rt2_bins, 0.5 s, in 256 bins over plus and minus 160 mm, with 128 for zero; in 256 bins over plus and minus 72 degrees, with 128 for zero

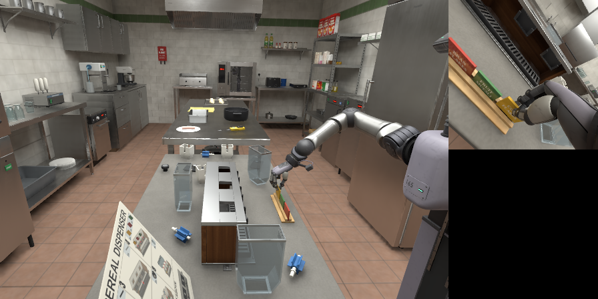R 462 -294 62, 0 0 -100, 100 0 0, 0, tips 13 32 104, 20 45 106, 5 45 105, -9 35 49. Base. Camera 740 656 563, -4 -94 -33, -100 4 2

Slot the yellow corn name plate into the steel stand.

0 161 181 179 128 128 128 255 128 128 128 128 128 128 128 128 128 128 128 128 128 128 128
